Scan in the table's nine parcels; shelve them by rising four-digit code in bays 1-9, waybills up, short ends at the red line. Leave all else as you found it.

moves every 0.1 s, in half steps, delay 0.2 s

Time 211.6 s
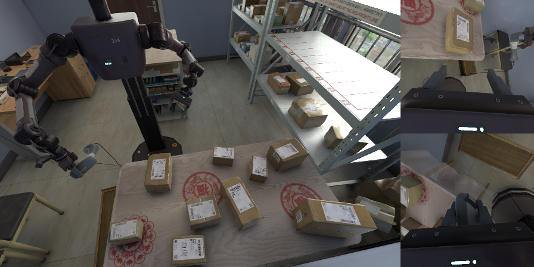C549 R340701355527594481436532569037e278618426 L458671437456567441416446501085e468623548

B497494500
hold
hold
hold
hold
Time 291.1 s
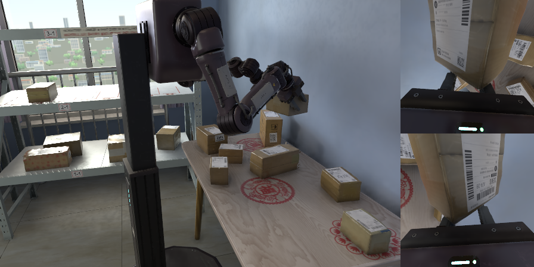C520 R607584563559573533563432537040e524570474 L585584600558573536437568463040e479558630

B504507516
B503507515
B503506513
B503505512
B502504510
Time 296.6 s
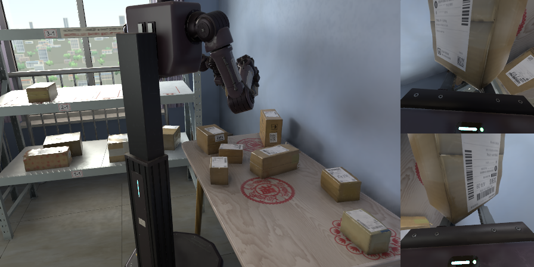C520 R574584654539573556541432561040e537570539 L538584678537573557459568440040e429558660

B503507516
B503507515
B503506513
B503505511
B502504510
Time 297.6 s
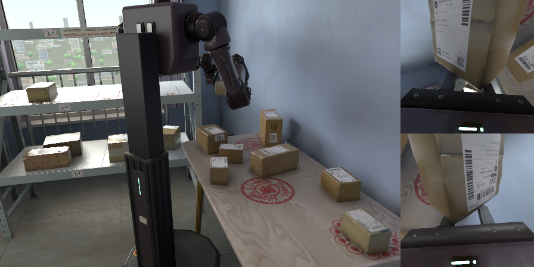C520 R562584671534573559535432564040e536570552 L524584692532573561465568436040e418558663

B502503506
B502504509
B502505511
B503506513
B503506515
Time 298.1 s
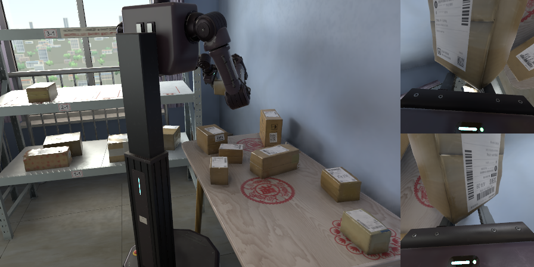C520 R560584673533573560534432565040e536570555 L522584693531573561466568436040e415559664

B503507516
B504507516
B504507516
B504507516
B503507515
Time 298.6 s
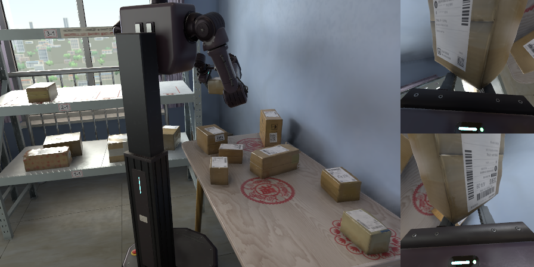C520 R552584683529573561530432567040e534570563 L513584701527573563469568434040e408559665

B503507514
B503506512
B502504510
B501503508
B501502505
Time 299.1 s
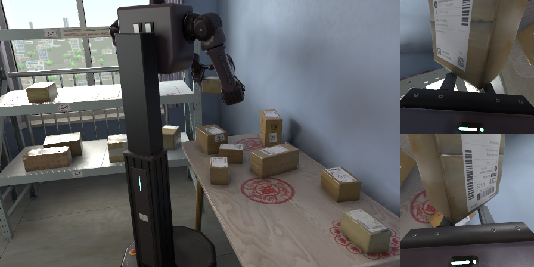C520 R542584693526573563526432569040e533570572 L502584708523573564474568432040e401559666

hold
B501501501
B501502503
B501503506
B502503509
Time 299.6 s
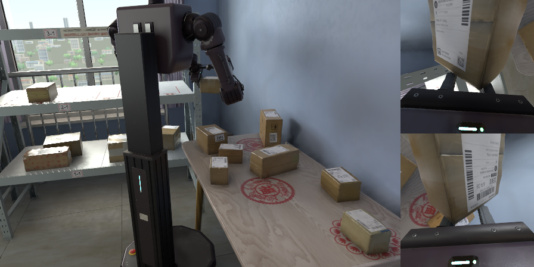C520 R540584695525573563525432569040e532570574 L499584710522573565475568431040e398559666

B503504511
B503506512
B503507514
B503507515
B503507516
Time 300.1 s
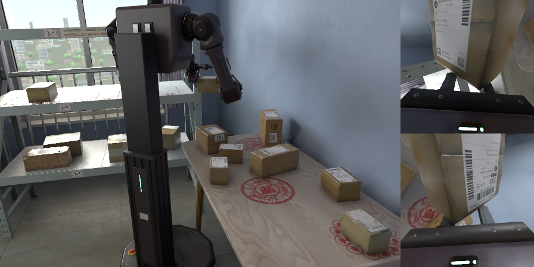C520 R535584700523573564523432570040e531570579 L494584713520573565477568431040e394559666

B503507516
B504507516
B504507516
B503507514
B503506512
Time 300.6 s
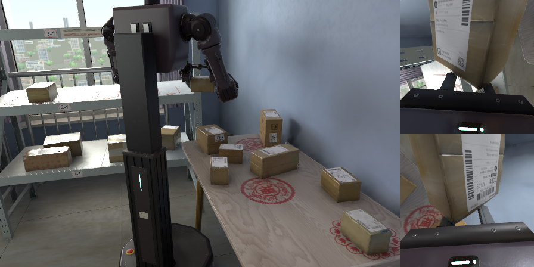C520 R524584709518573566518432571040e528570588 L482584720516573566481568429040e386559666

B502505511
B502503509
B501502506
B501501503
hold
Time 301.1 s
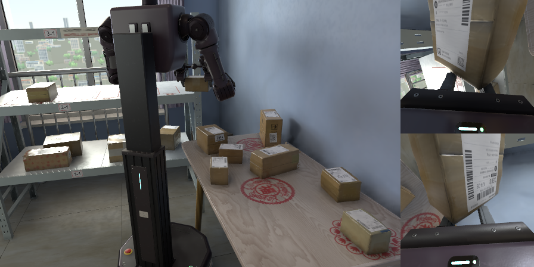C520 R515584715515573566515432572040e525570594 L473584724513573567485568429040e380559666

B501501502
B501503505
B502504508
B502505510
B503505512
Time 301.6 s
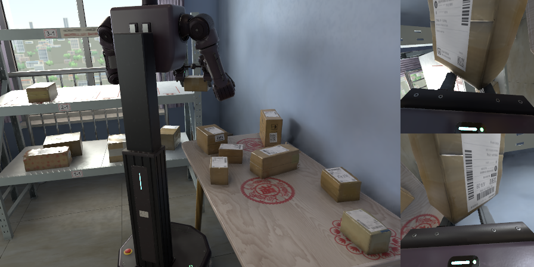C520 R514584716515573566514432572040e524570596 L472584725512573567485568428040e378559666

B503506514
B503507515
B503507516
B504507516
B504507516
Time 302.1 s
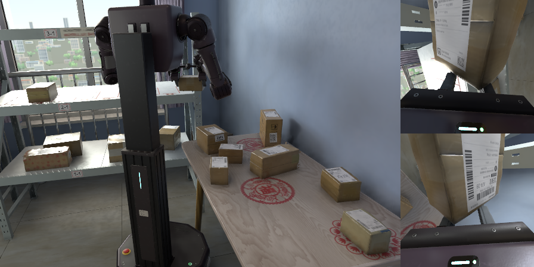C520 R506584722512573567511432572040e521570602 L463584728509573568489568428040e372559665

B503507516
B503507515
B503506513
B503505511
B502504509
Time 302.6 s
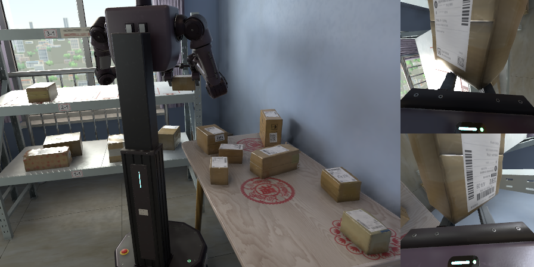C520 R493584729507573568506432573040e517570610 L450584733505573568494568427040e364559664

B501503506
B501502504
hold
B500501502
B501502504
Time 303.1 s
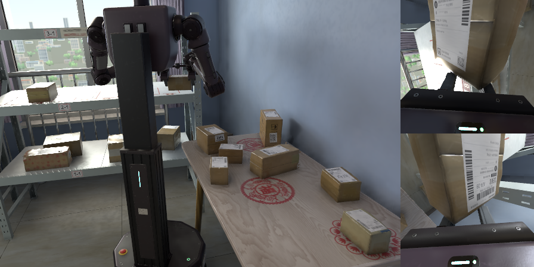C520 R487584732505573568504432573040e515570614 L444584735503573568496568427040e360559663

B502503507
B502504510
B502505512
B503506513
B504507514
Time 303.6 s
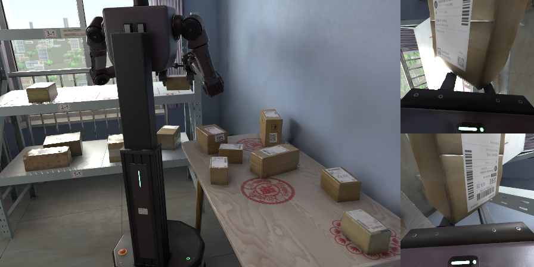C520 R483584734503573568502432573040e513570617 L440584736501573568497568427040e358559662

B504507516
B503507517
B503507516
B504507515
B504507515
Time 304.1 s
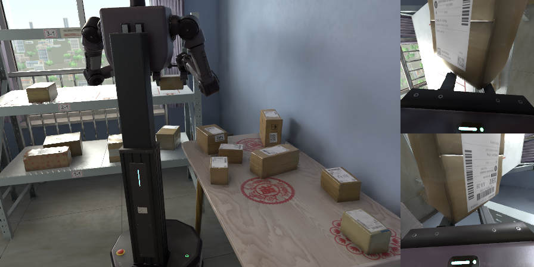C520 R471584739500573568498432573040e508570624 L428584738497573568502568427040e350559660

B503506514
B502505512
B502505510
B502504507
B501502504
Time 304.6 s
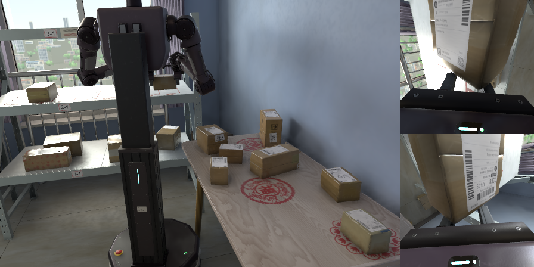C520 R460584744496573568494432573040e503570630 L417584740493573568506568427040e344559658

hold
B500501502
B501502505
B502504509
B503506513
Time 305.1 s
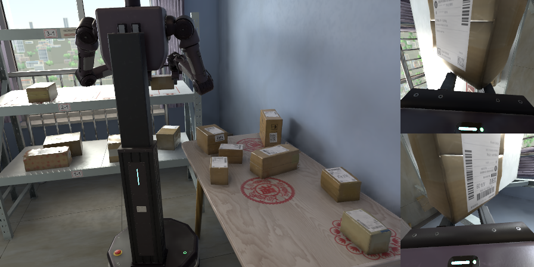C520 R456584745495573568493432573040e502570632 L413584740492573568507568427040e341559657

B504507516
B505508519
B505510521
B505511523
B505511525
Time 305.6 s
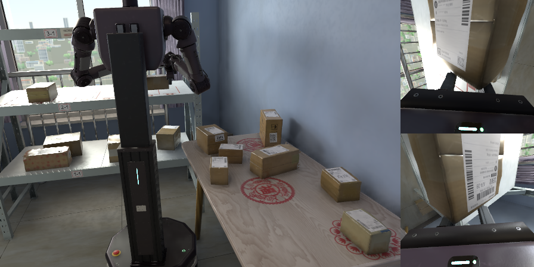C520 R446584748491573568489432572040e497570638 L403584742489573567511568428040e335559655

B505511526
B506512527
B506512526
B506512526
B505511524
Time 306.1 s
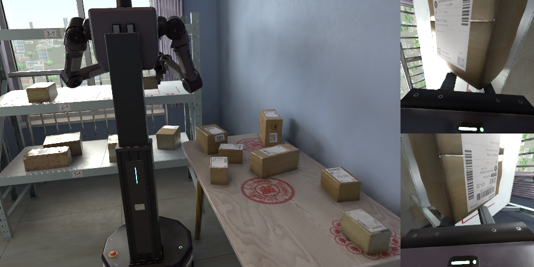C520 R425584752485573566482432571040e486570648 L383584742482573566517568429040e324559649

B505510523
B504509520
B504508517
B503507514
B503505511
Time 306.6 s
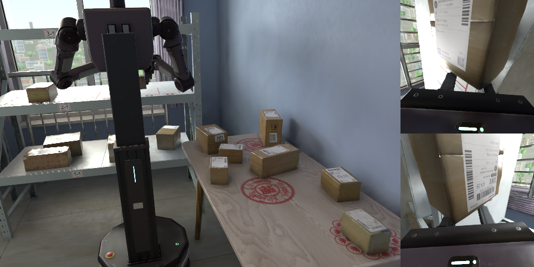C520 R405584755479573565476432569040e476570656 L364584740476573564524568431040e314559642

B502503508
hold
B500500502
B501499503
B502499505
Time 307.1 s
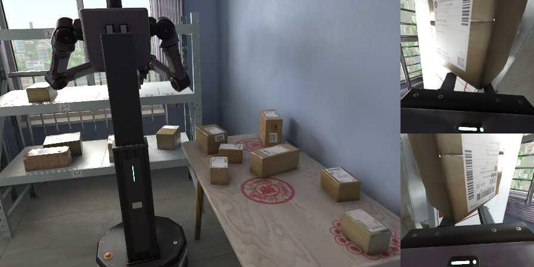C520 R396584755476573564473432568040e471570659 L356584740474573563527568432040e310559640

B503498508
B504497510
B505497512
B506497514
B506496516
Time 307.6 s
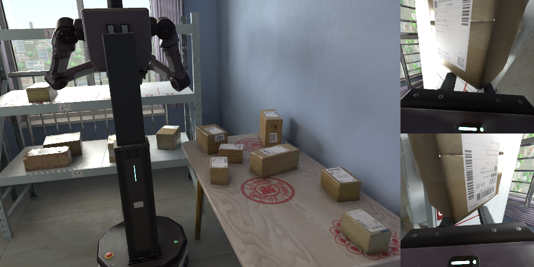C520 R394584756475573563472432568040e470570662 L354584739473573563528568432040e310559639

B506496516
B507496516
B507496516
B506496516
B506496515
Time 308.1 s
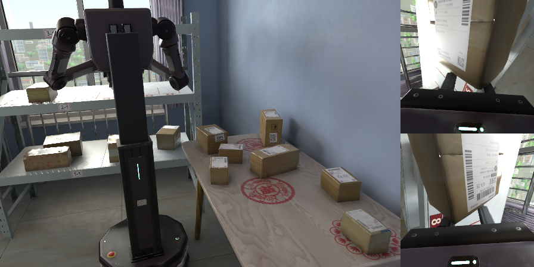C520 R386584759471573562468432566040e468570670 L347584740469573561532568434040e309559637

B505497513
B504497511
B504497510
B503498508
B502499504
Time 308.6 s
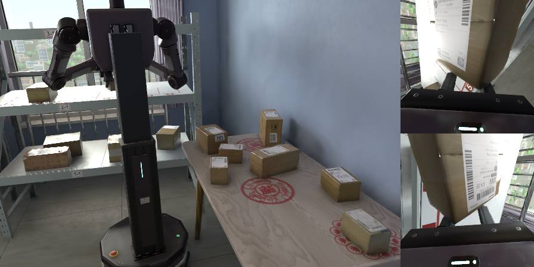C520 R379584762468573560464432564040e466570677 L341584740466573559536568436040e309559635

B501500502
hold
B501499503
B502498506
B503498509
